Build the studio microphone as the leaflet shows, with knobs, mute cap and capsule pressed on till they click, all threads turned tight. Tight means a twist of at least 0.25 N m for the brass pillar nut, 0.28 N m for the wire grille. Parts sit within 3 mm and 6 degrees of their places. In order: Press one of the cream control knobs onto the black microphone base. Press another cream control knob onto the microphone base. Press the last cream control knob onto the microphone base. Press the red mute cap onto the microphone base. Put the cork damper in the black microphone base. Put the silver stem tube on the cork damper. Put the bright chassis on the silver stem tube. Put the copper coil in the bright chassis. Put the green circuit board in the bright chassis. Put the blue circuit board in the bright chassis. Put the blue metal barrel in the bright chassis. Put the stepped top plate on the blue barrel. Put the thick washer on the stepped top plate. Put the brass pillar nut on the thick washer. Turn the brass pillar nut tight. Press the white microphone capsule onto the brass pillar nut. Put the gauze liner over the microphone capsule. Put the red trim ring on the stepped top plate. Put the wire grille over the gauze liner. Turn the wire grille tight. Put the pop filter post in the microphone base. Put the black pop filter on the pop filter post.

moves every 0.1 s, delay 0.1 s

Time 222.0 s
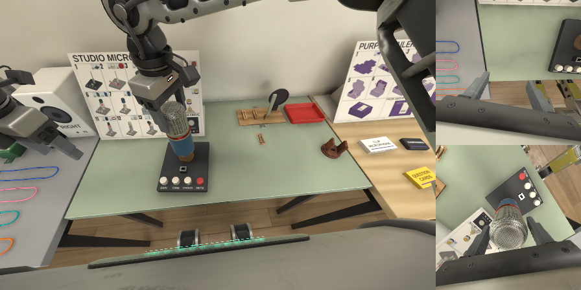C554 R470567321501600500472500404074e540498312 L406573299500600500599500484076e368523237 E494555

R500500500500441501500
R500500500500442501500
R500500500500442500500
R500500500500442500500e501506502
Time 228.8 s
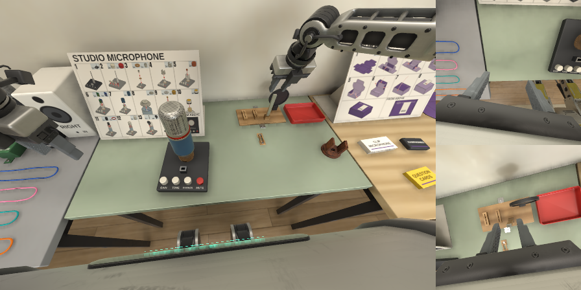C554 R552580372497594534600500510034e601518300 L406573299500600500599500484076e368522237 E494555

R499514500
R500517500
R500516501
R500516500
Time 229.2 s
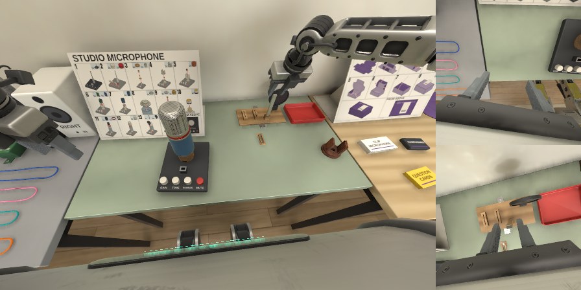C554 R552585372497594534600500510034e601520300 L406573299500600500599500484076e368522237 E494555

R500513500
R500508499
R500503500
hold
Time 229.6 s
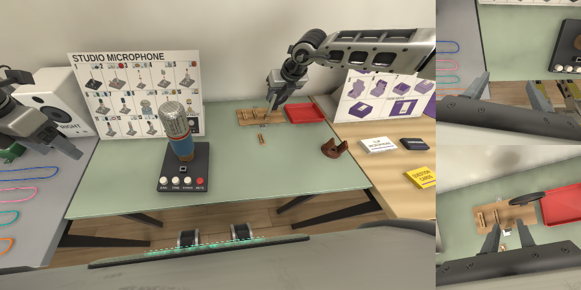C554 R552590372497594534600500510034e600522301 L406573299500600500599500484076e368522237 E494555

R500500500500500500466
hold
hold
hold
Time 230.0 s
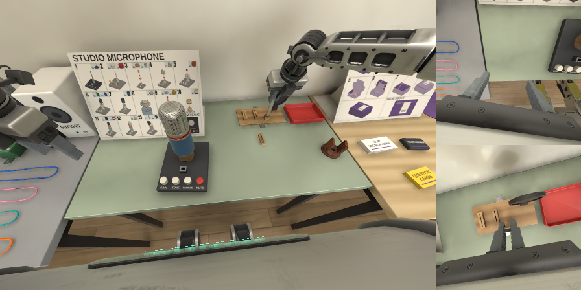C554 R552590372497594534600500510011e600522301 L406573299500600500599500484076e368522237 E494555

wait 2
R500491500
R500483500
R499480499
R498478497
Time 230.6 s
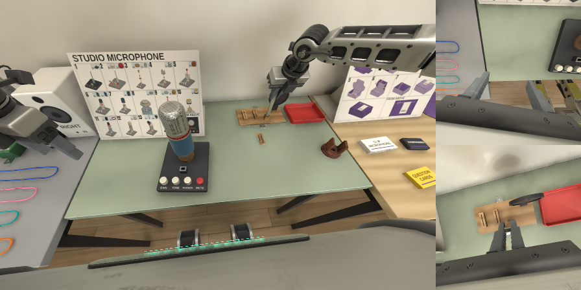C554 R552587372497594534600500510011e601521301 L406573299500600500599500484076e368522237 E494555

R496468493
R493458489
R490450485500501500500e502478494
R489446483e500475494
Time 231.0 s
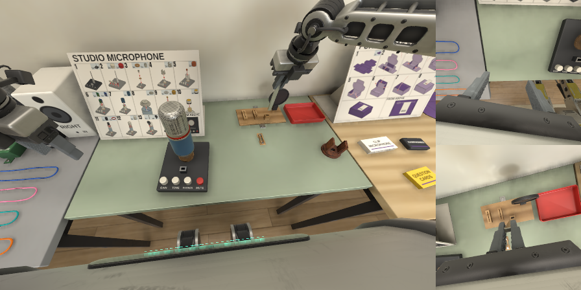C554 R550573370497594534600500510011e602516299 L406573299500600500599500484076e368522237 E494555

R486447479
R481452474499501500500
R473465467
R466478461500501500500
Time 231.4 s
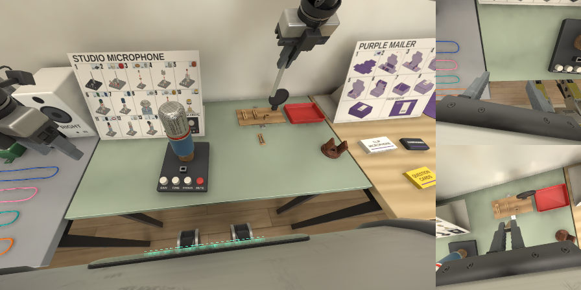C554 R544550360497594534600500508011e602506296 L406573299500600500599500484076e368523237 E494555

R462490457500502500500
R460497456e484484506
R459500456499501500500e479483508
R457501457499501500500e473483511
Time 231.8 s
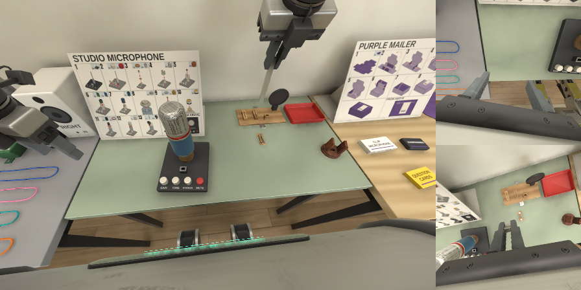C554 R528544342498594535600500506011e596499298 L406573299500600500599500484076e368523237 E494555

R454501460499502501500e465482513
R452500464
R449500470500501500500
R447500473500501500500
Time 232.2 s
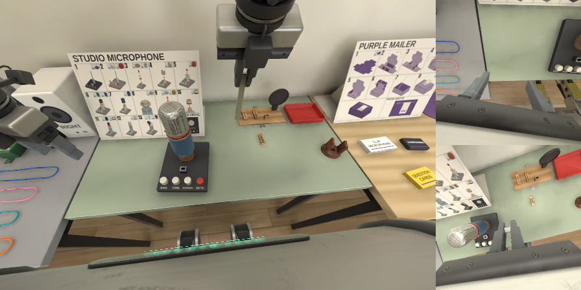C554 R508544325499594534600500503011e581491303 L406573299500600500599500484076e368522237 E494555

R445500475500501501500
R445502476500501501500e442489501
R448510478500502501500e443494498
R453521480e447503499
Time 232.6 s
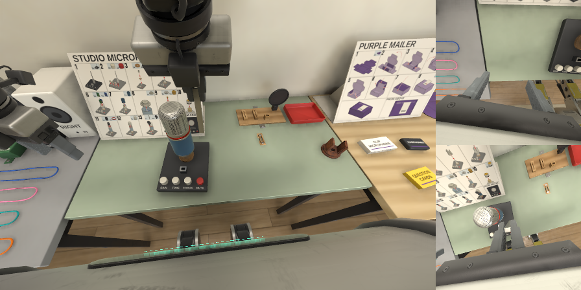C554 R488545315500594534600500502011e556486306 L406573299500600500599500484076e368523237 E494555

R468538486e460513503
R483552493500500500500e473520507
R494556498e483524509
R499553500e488525509
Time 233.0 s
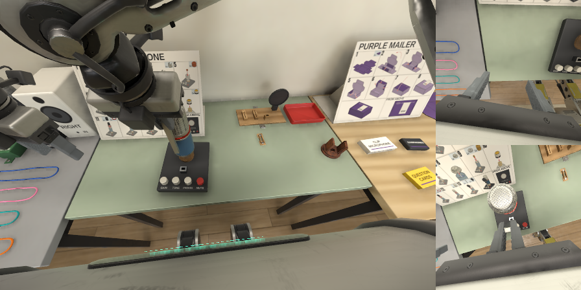C554 R471557307500594534600500500011e537491307 L406573299500600500599500484076e368523237 E494555

R501542500499500501500e492519506
R501529500
R501514500500500500500
R500504500
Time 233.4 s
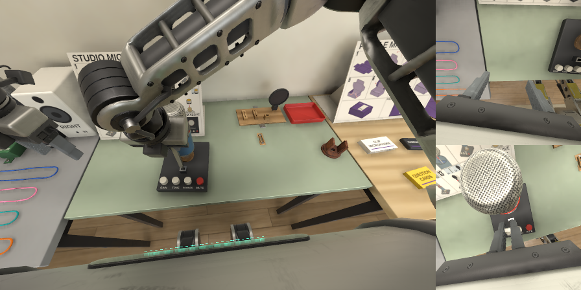C554 R470577307500594534600500499011e533499310 L406573299500600500599500484076e368522237 E494555

R500500500
hold
hold
R500501500
R500503500
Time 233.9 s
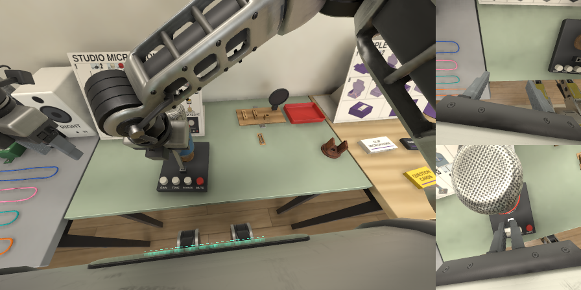C554 R470580307500594534600500500011e532499310 L406573299500600500599500484076e368522237 E494555

R500505500
R500506500
R500504500
hold
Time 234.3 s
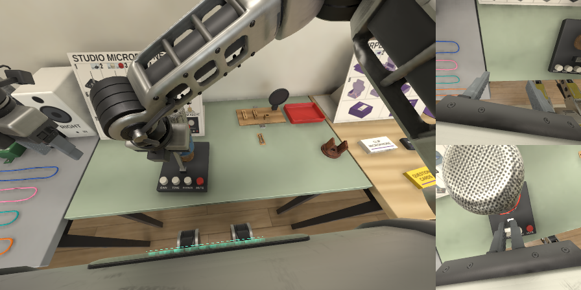C554 R470582307500594534600500499011e532500310 L406573299500600500599500484076e368522237 E494555

hold
R500505500
R500510500
R500511500
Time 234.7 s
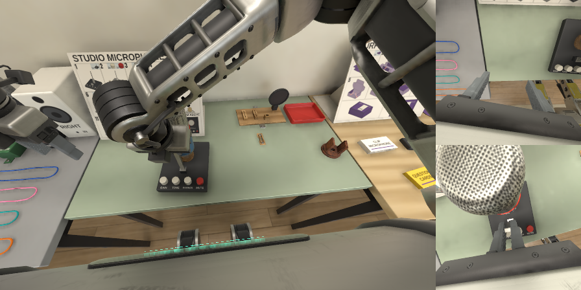C554 R470583307500594534600500500011e531501311 L406573299500600500599500484076e368522237 E494555

R500508500
R500504500
hold
hold
R500501500499500500510
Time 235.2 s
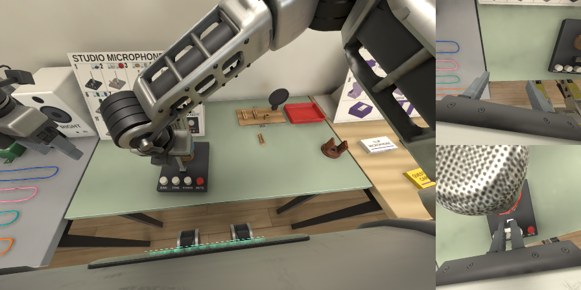C554 R470586307500594534600500499011e530503311 L406573299500600500599500484076e368522237 E494555

R500501500499500500509
hold
hold
R500494500
